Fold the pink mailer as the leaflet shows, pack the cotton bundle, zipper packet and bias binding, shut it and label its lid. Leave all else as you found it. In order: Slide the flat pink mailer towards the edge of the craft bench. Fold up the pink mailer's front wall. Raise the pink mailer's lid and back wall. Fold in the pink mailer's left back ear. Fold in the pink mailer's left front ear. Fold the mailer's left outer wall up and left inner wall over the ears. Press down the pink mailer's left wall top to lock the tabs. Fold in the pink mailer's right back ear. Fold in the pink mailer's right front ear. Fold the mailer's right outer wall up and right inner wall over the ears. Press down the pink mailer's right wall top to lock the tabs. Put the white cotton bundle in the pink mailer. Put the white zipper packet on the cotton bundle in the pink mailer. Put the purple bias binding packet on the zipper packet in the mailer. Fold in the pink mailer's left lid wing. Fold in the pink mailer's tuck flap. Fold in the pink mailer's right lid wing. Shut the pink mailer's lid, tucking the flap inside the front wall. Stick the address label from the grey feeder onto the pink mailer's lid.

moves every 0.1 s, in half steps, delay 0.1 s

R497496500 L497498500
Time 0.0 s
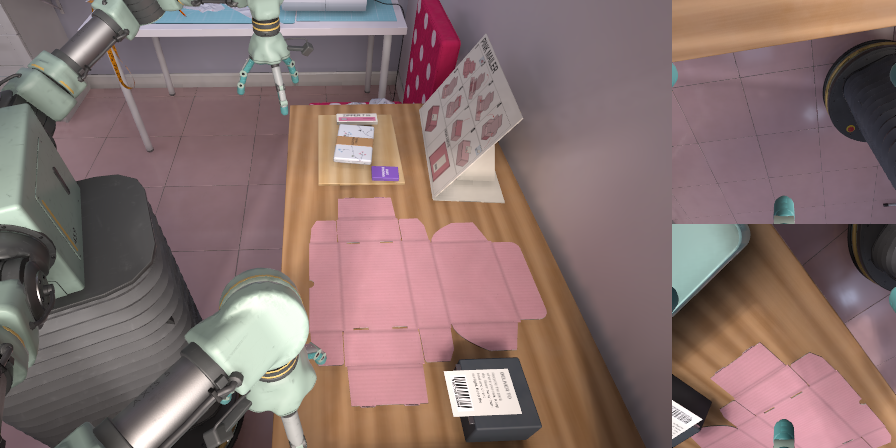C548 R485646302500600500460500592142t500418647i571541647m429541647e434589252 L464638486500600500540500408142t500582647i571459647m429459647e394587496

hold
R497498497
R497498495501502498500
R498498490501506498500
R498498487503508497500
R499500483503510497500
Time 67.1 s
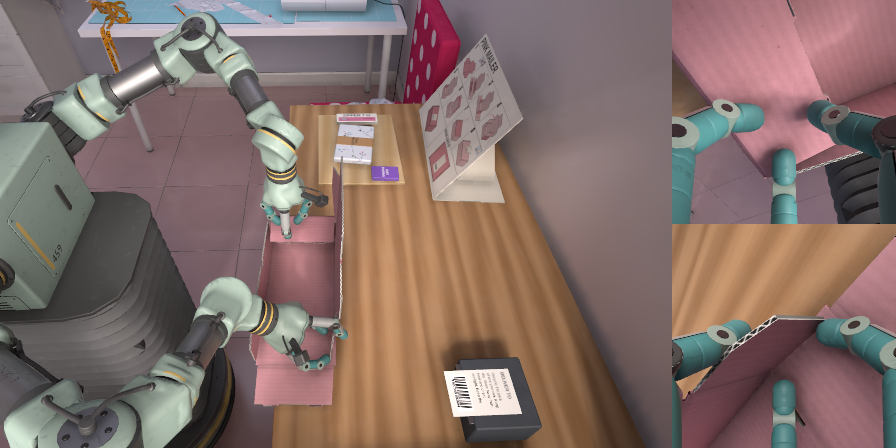C548 R500690346571570509430571496050t500467646i529516647m472517646e439622280 L476676410500600501507501400034t500527647i520488645m479488645e435598463

Rt500502500i512504502 L504502511524510502500t500519500i533483501m470483501
L504496514527510502500i534482500m470482500
L504496514523508501500t500507500i526486498m477486498
L502492513513504500500i514492498m498498500
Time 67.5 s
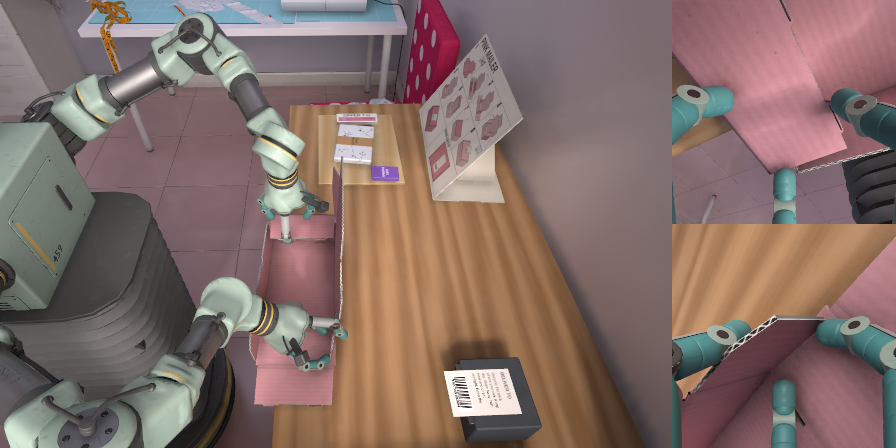C548 R500690346571570509430571496050t500467647i529517647m472517646e439621280 L476676411499599513502513401084t500545647i546474647m454474647e436595456

L502494513507502501500i496502501m509505501
L501496514i486507502m512507501
L501498514503500500500i484508502
L501498514m507504500
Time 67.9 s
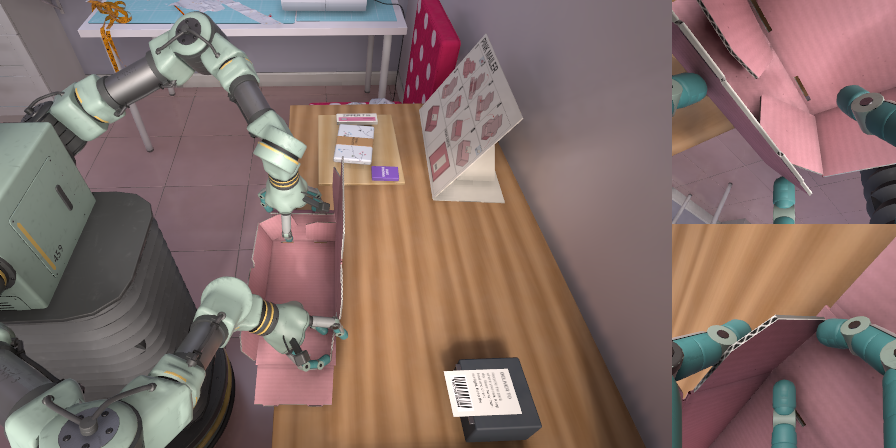C548 R500690346571570509430571496050t500467647i529517647m472517646e439621279 L477675414499598520500520402093t500548647i552470646m452473646e436593454

Ri511504502 L501498511i493504500m506503500
L501498511m503501500
L501498511497500500500i499501500m501500500
L501498511
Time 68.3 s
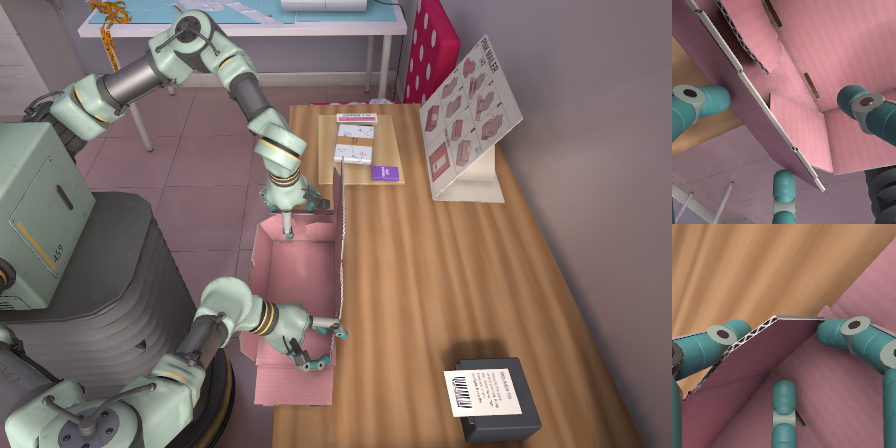C548 R500690346571570509430571496050t500467647i529517647m472517646e439621279 L477675416499598520500520402079t500548647i541476647m459476646e435593455

Rt500503499 L502500510494500500500
L501500508
L501502508493500499500
Ri511503502 L501502508490500499500
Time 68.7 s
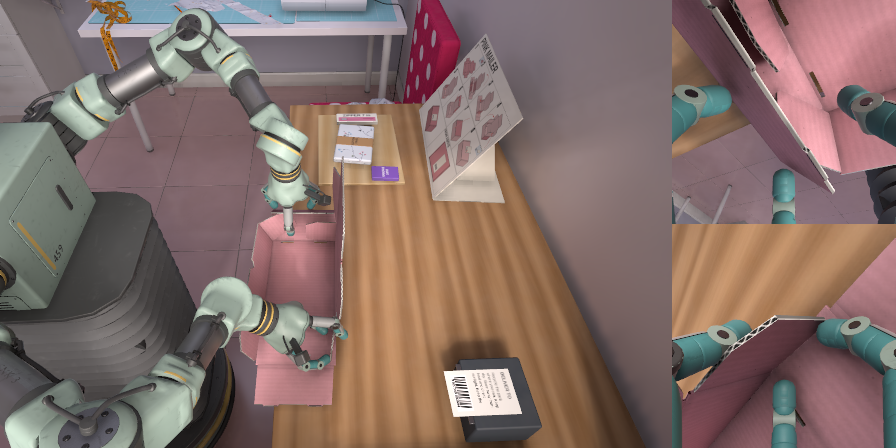C548 R500690346571570509430571496050t500467646i529517647m472517646e439621279 L478675418499598518500518402079t500548647i541476647m459476646e435593458

Rm492522502 L501506508482500500500
L499508507473500501500
Rt500502500i510503502 L499512507466500500500
L500514506463500500500
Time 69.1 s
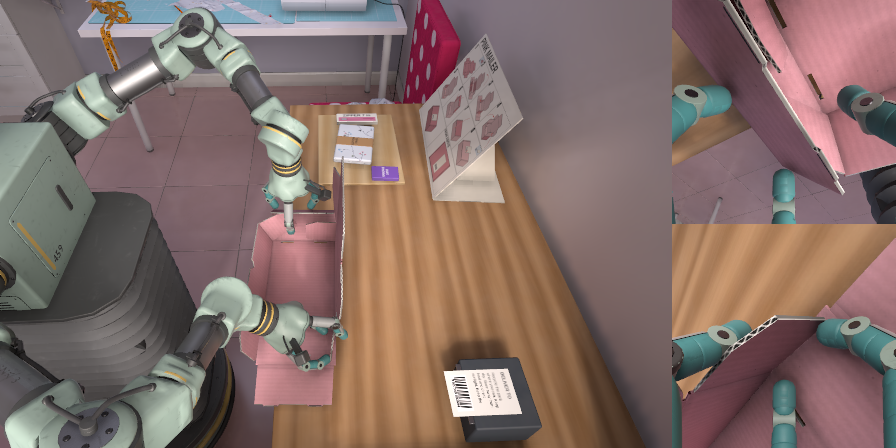C548 R500690346571570509430571496050t500467646i529517647m471517646e439621279 L478676419499600507500507400079t500548647i541476647m459476646e434596465

L499518504463500500500
L500520503463500500500
Rm492521502 L500518500472500500500i501504500m500504501
L498516496
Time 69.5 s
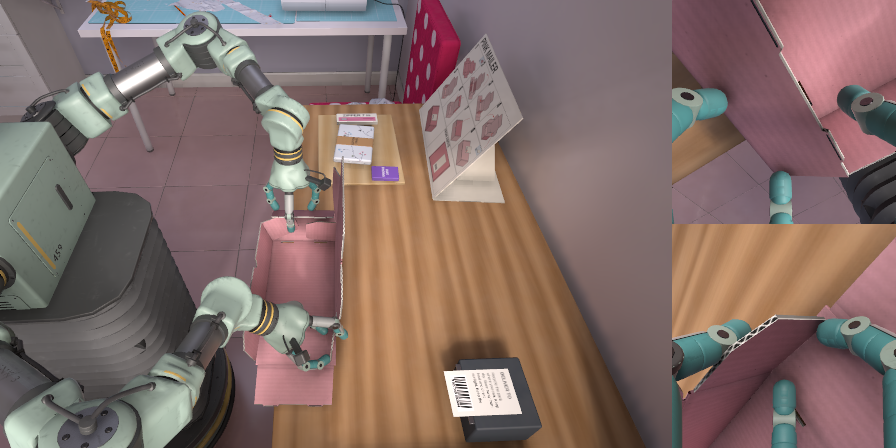C548 R500690346571570509430571496051t500467647i529517647m472517646e439621279 L478677420500599488501488401082t500548647i541473647m459473646e430603479

Li501506500m501506501
Rt500503499 Li501507500m501507501
Ri509503501 Lm501508501
Li501508500m501509501
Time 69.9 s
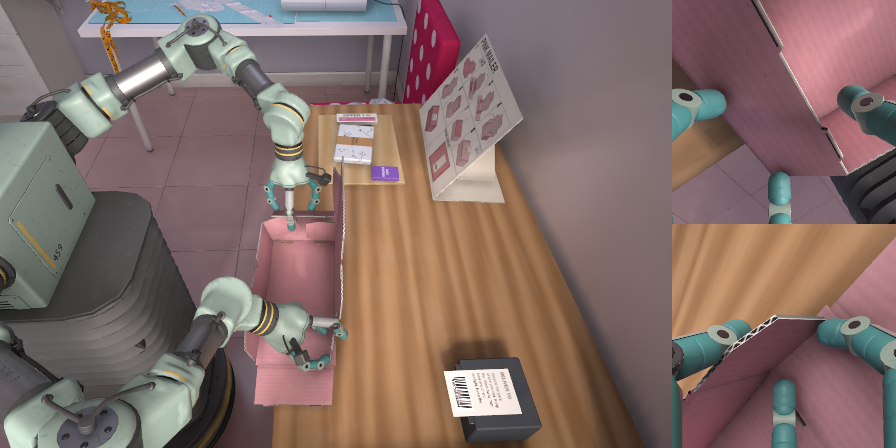C548 R500690346571570509430571496050t500467647i529517647m472517646e439621279 L478678421500598479501479402083t500548647i541472646m459471646e429606482

Lt500499500m499509502
L498506496t500491500i494509500m506509501
Rm491521503 L499498507t500488500i491509501m509509501
Ri508503502 L499488517t500488500
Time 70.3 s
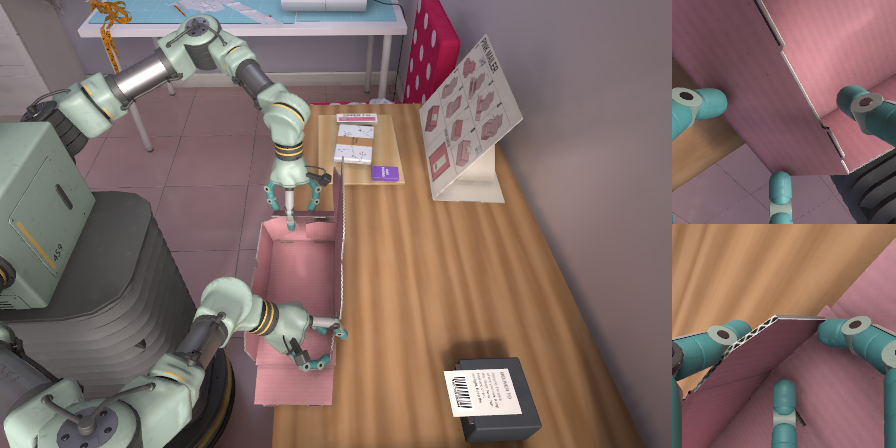C548 R500690346571570509430571496050t500467647i530517646m472517646e439622279 L478678421500598479501479402080t500546647i541473646m459473646e429606482

L498476524496500499500t500494500i490507500m510507500
L497460531t500500499i496503500m505503500
L495444540t500502500i495503500m505503500
Ri508502502 L493444549497500500500t500491498i491506497m509506497
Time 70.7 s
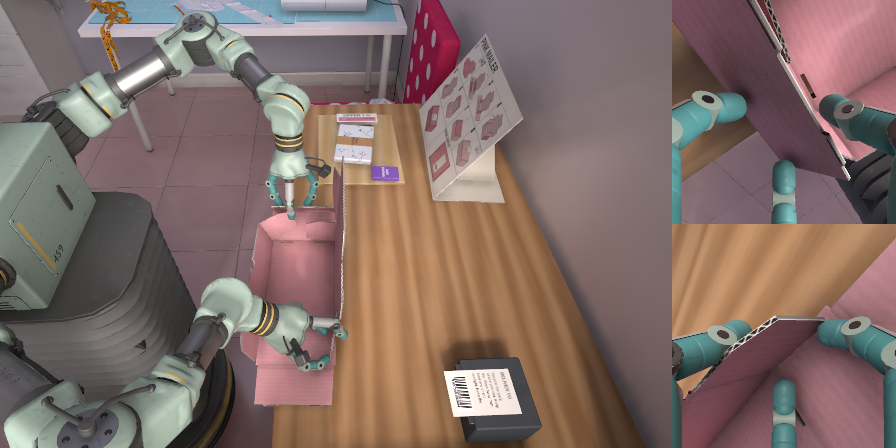C548 R500690346571570509430571496050t500467647i529517647m472517647e439621279 L478674425500597478501478403057t500535647i531482647m468481647e426604485

L492452559492500501500t500477493i476514490m524514490
L489476578479500500500t500495499i494504498m507504498
L487502596465500502500t500505502i506496503m495497503
L488532589460500500500i513492505m487492505e443564580
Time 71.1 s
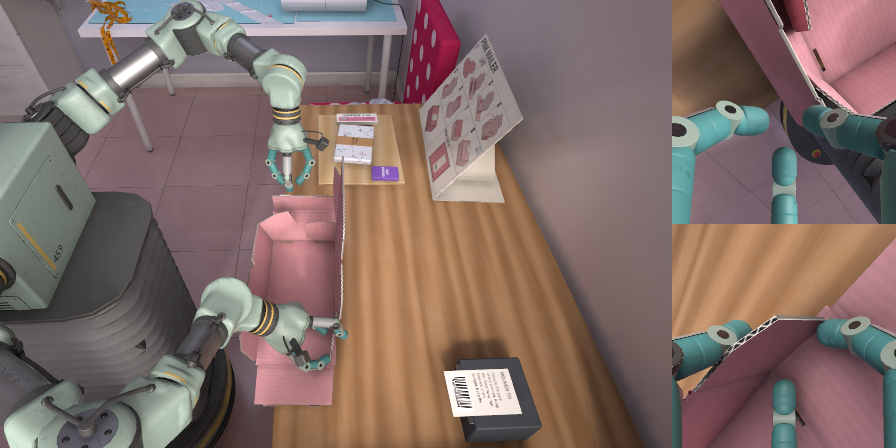C548 R500690346571570509430571496050t500467647i529517647m472517647e439621279 L476666436500596472501472404022t500521643i515491641m484491641e419603493

Rm491521502 L491552560466500500500m491495503
Ri507502501 L495564527473500501500
L498570512476500501500
L500556506482500500500
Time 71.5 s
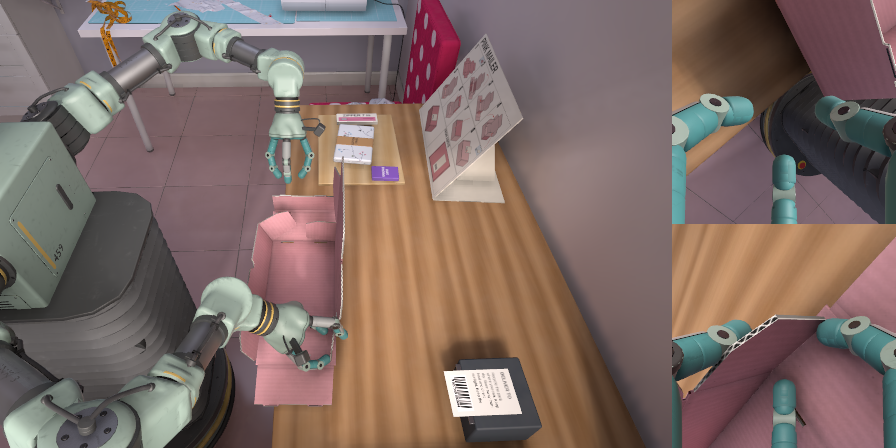C548 R500690346571570509430571496050t500467647i529517647m472517647e439621279 L474674448500587451501451413049t500533647i528484646m472484646e411614506

Rm490521502 L499530502
hold
hold
Ri506502502 L500498497
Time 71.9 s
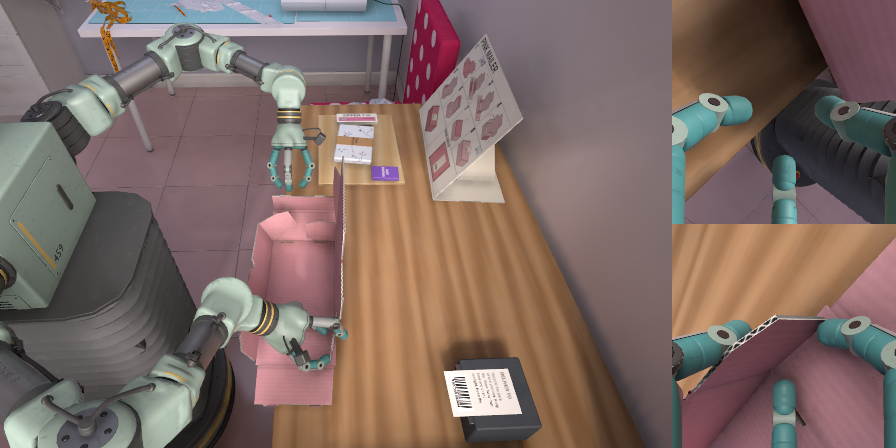C548 R500690346570570509430571496050t500467647i529517647m472517647e439621279 L474681449500583444501444417049t500533647i528483646m472484647e410621508

hold
hold
L503498497
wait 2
Ri506502501
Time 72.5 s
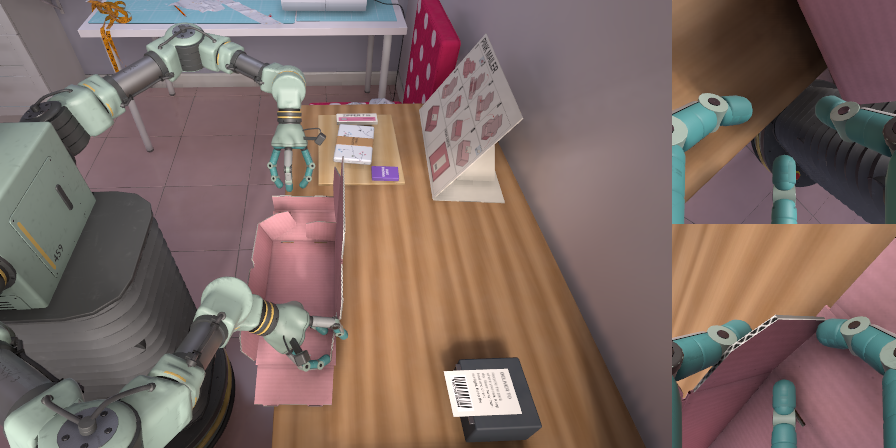C548 R500690346570570509430571496050t500467647i529517647m471517647e439621279 L474681448500583444501444417049t500533647i528483646m472484647e410621507

hold
Lt500501500
Ri505502501 L499502486487500500500t500503500i503499500m497498500
L500508466466500500500
L500514450449500501500
L500516445442500501500i501499500
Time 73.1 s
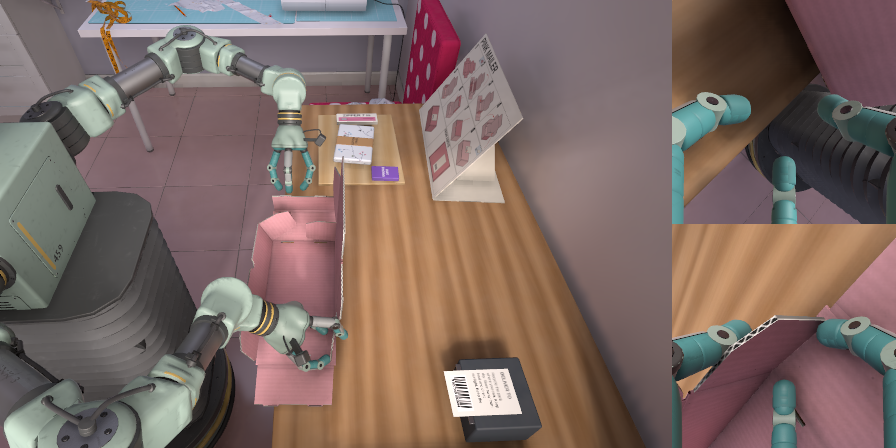C548 R500690346571570509430571496050t500467647i529517647m471517647e439621279 L474681446500578437500437422054t500535647i530483646m470483647e410624508

Ri505501501 L501510446448500500500
L499500449457498498500
Rm490520502 L496490452473500498500
L490484453487500500500
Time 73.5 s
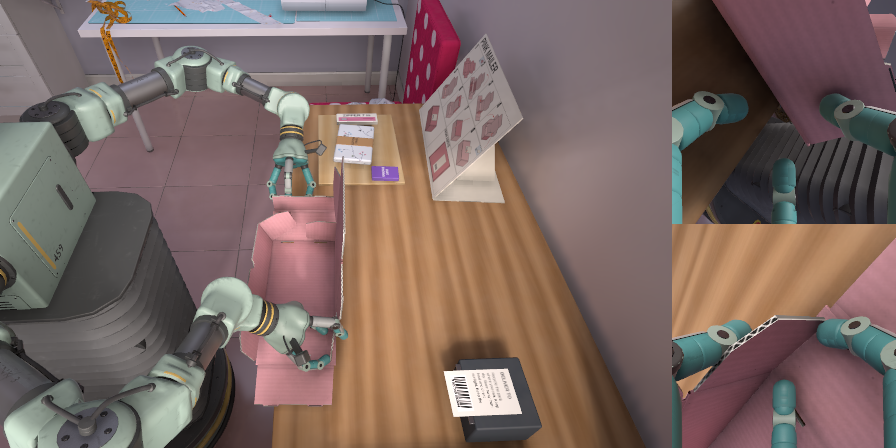C548 R500690346570570509430571496050t500467647i529517647m471517646e439621279 L475683435500553415500415447056t500536647i531482646m469482647e410636508

L486480454500500500500
L483482455507500501500e505478497
L479484456513500500500e510468495
L476488457514500499500
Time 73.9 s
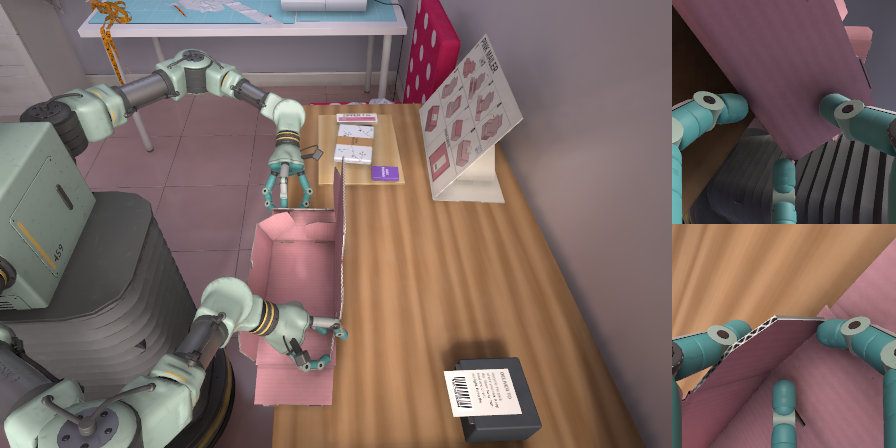C548 R500690346570570509430571496050t500467647i529517647m471517646e439621279 L472680427500550414500414450056t500536647i531482646m469482647e410636508

Ri504501502 L472494458515498497500
L468496460514496496500
L469502466512486492500i499502500
Ri504501501 L470504470510470488500
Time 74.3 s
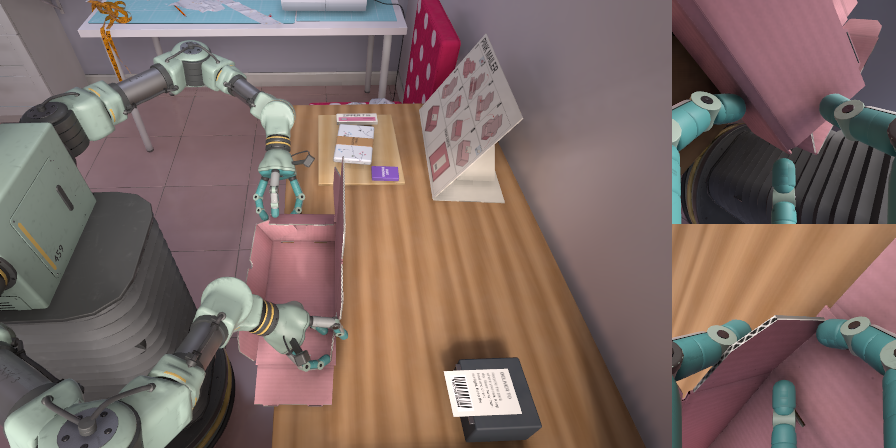C548 R500690346570570509430571496050t500467647i529517647m471517646e439621279 L468679420502558419500419442057t500536647i532480647m469482647e411631508

L478502476508462488500
L487500481505462491500i498503500e485446506
L493500486504464495500e499434492
L498498487503466500500
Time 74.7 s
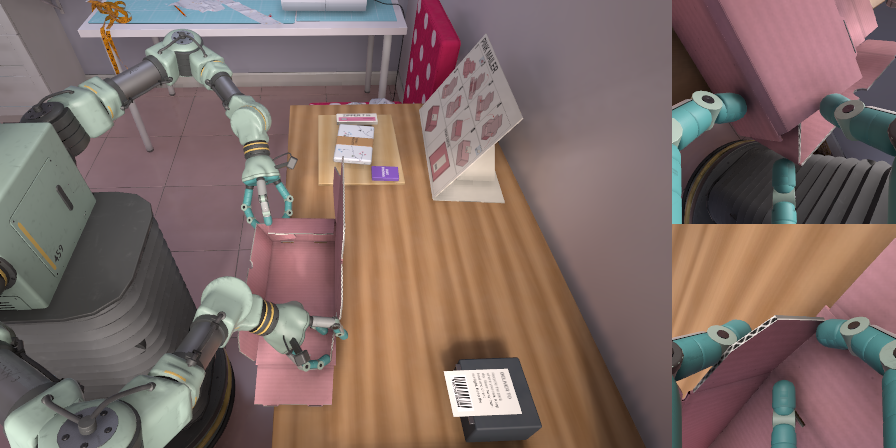C548 R500690346571570509430571496050t500467647i529517647m471517646e439621279 L464680416522562424507422438056t500536647i532482647m469482647e406625511

L505496488503470505500i500499500e518436476
L513498488506476508500e526452469
L526498491507482511500e528474474
L529496493508488512500t500501500m501502500e526484475
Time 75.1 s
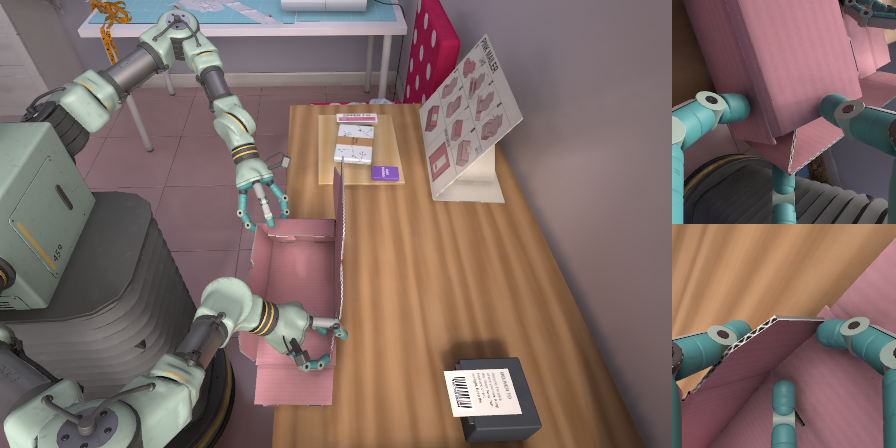C548 R500690346571570509430571496050t500467647i529517647m471517646e439621279 L465680414535564431519423439056t500536647i530482647m468481647e408613507

Rm490521503 L522496495m502502500
Rt500503500 L511498496i501501500
L505498497502500501500
Lm503502500
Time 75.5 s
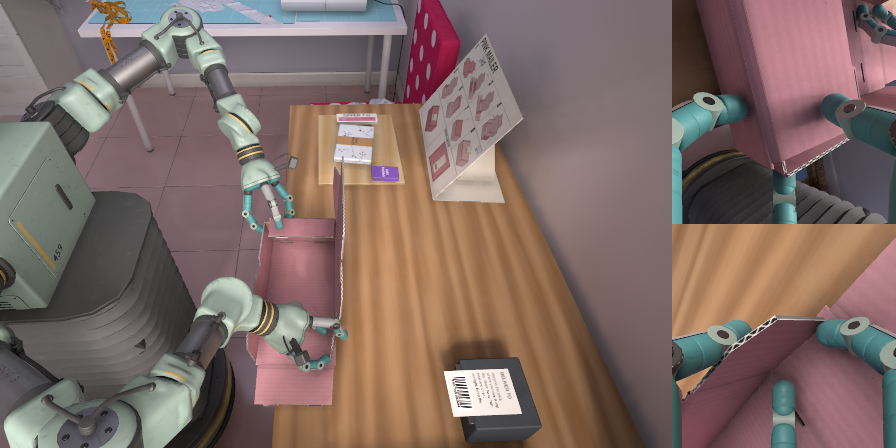C548 R500690346571570509430571496050t500467647i529517647m471516646e439621279 L469679414535568435527427437057t500536647i531481647m468481647e411610504

Lt500499500
hold
L501500498i500502500m503502499
hold
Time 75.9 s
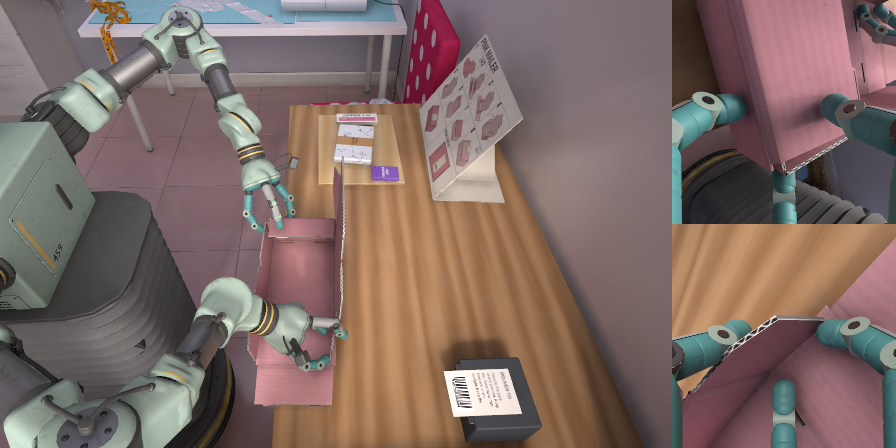C548 R500690346571570509430571496050t500467647i529517647m471517647e439621279 L469679414534568436527427437057t500536647i531481647m468482647e412610504

Rt500504499 L503500497502500501500
L505500494510500506500i500502500e514494486
Ri503500501 L509498489522500511500i500502500e530478465
L510500485537498518500i500502500e545456441
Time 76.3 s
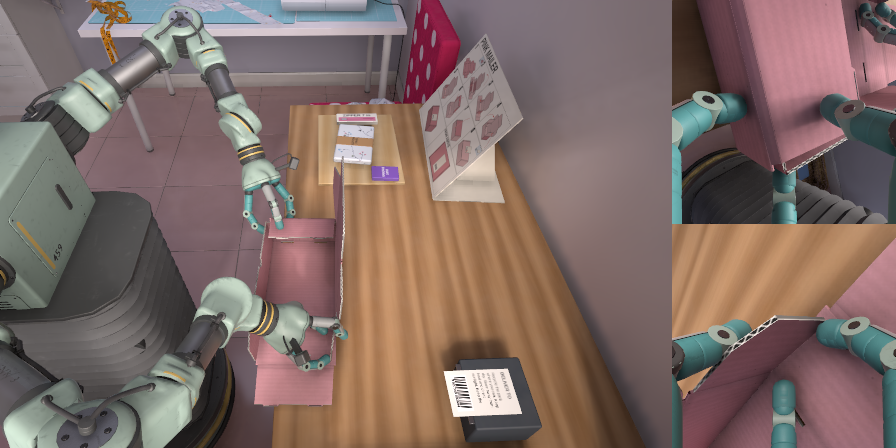C548 R500690346571570509430571496050t500467647i529517647m471517647e439621279 L469680414533570437527429435056t500536647i532482647m469482646e412610503

L509500484547498522500
Rt500503499 L509502484553498524500
L507502485553498524500m501501500
Ri503500500 L506504487553498527500t500501500
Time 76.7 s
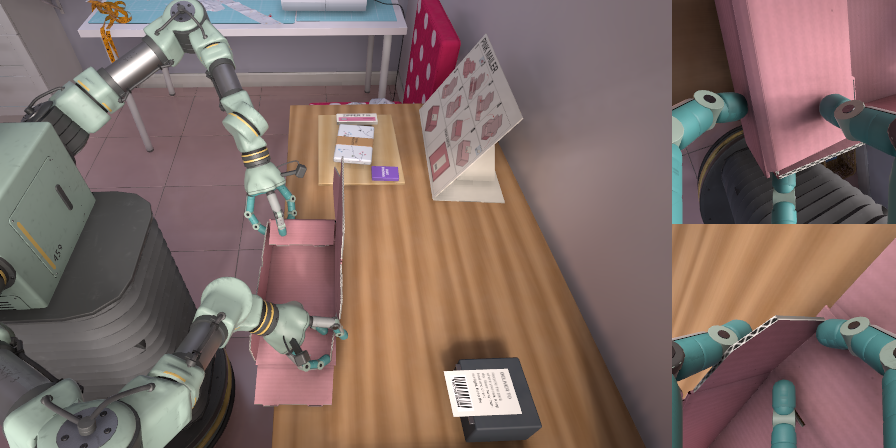C548 R500690346571570509430571496050t500467647i529517647m471517647e439621279 L470680412524588458535452420055t500536647i532483647m470482646e421600490

L506506490552498528500
Rt500503499 L506508490551498530500i499501500e551482378
L505508488548498527500i499500500e547498385
L501506490533498520500i499499500
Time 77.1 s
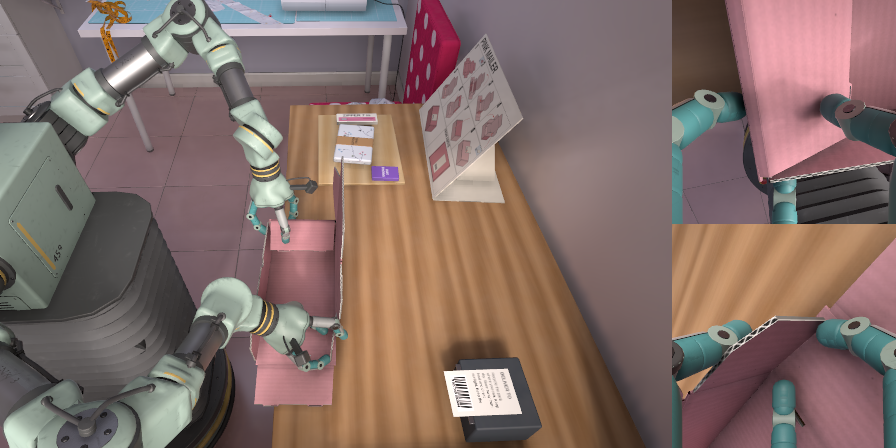C548 R500690346571570509430571496050t500467647i529517647m471517647e439621279 L471682411508599489542487410056t500536647i532483647m468482646e430591469

hold
hold
hold
hold
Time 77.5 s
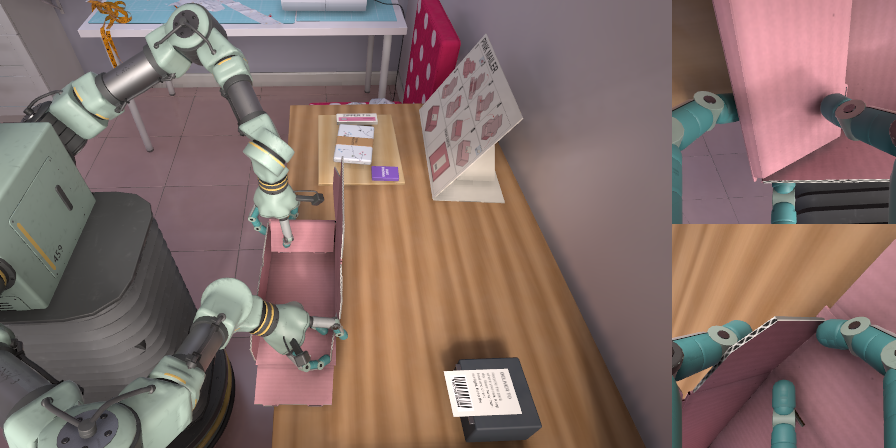C548 R500690346570570509430571496050t500467646i529517646m471516647e439621279 L471683411500600504543503410056t500536647i531482647m469482647e434591459

hold
hold
Lt500499500
L497500500
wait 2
Rm490521502
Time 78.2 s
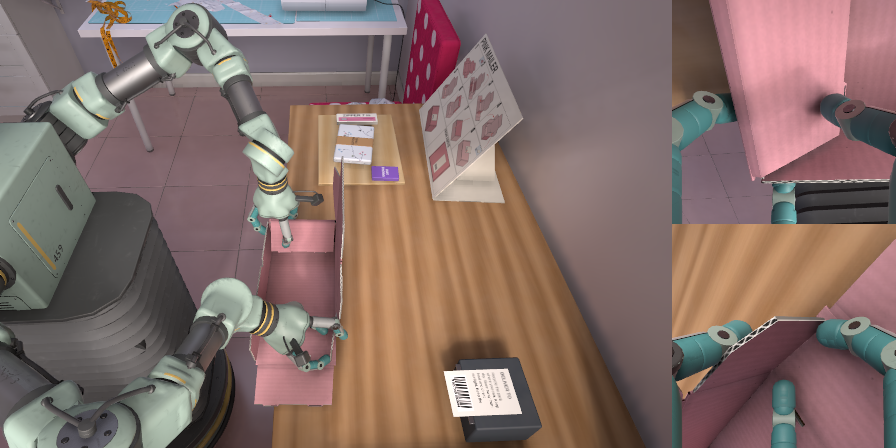C548 R500690346570570509430571496050t500467646i529517646m471516647e439621279 L471683411500600503543503410056t500536647i532482647m469482647e434591459

Rt500502500
Ri502499501
L497500503502512501500
L496502507503530503500m501501500
L497502510502548504500
L497504513502556504500i499501499
